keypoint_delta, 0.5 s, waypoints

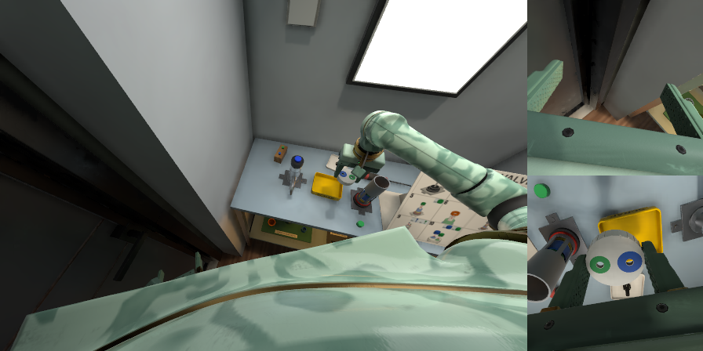R 280 498 317, 0 100 0, -95 0 31, 58. L -276 648 62, -36 61 70, 89 0 45, 110. Base. Camera 671, 0 84 54, 100 0 0

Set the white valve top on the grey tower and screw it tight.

R583483514497500517507501485 L500500500 B500500500
